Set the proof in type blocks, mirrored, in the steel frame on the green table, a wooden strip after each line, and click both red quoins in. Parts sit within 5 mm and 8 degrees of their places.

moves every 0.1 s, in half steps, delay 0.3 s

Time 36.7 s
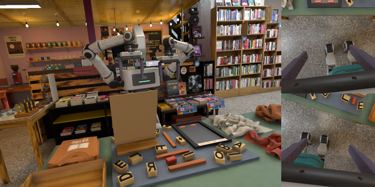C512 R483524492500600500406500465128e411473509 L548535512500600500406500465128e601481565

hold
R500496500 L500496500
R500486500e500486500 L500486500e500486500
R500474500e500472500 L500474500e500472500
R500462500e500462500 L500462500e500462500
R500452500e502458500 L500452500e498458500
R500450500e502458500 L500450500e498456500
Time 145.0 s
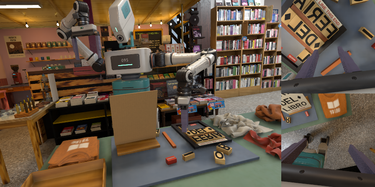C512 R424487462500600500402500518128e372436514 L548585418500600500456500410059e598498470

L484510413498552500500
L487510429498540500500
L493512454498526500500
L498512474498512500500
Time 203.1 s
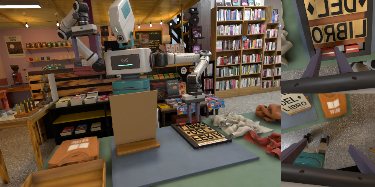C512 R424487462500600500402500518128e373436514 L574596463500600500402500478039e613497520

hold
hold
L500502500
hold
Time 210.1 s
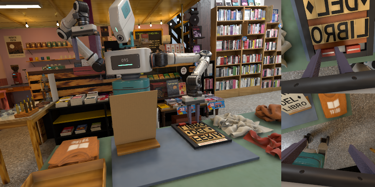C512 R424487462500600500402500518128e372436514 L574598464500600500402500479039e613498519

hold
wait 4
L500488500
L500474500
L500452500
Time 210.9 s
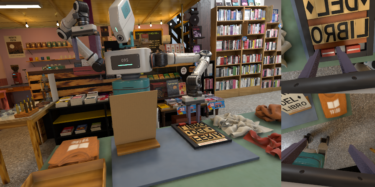C512 R424487462500600500402500518128e372436514 L574598464500600500402500479049e613497519

L500432500500500500540
L500416500500500500540e497508536
L500408500500500500540e496512530
L498418502500500500540e497508520
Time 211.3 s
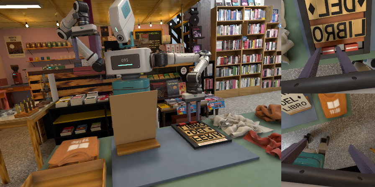C512 R424487462500600500402500518128e372436514 L574592464500600500402500479049e612497522

L500434502502500500533e501506510
L500458500
L500478500
L500490500
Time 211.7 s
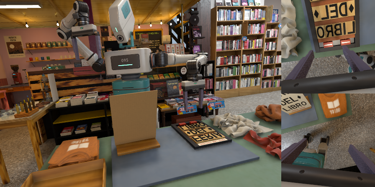C512 R424487462500600500402500518128e373436514 L574573464500600499402500479095e611499529

hold
hold
hold
hold
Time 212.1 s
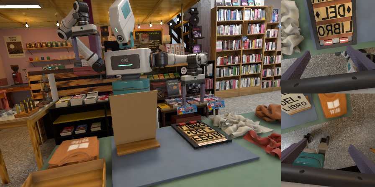C512 R424487462500600500402500518128e373436514 L574566464500600500402500478110e611499529

hold
hold
hold
hold
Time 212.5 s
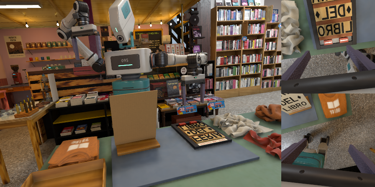C512 R424487462500600500402500518128e373436514 L574566464500600500402500478110e612499529

hold
hold
hold
hold
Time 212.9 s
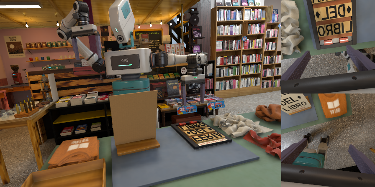C512 R424487462500600500402500518128e373436514 L574566464500600500402500478110e612499529

done
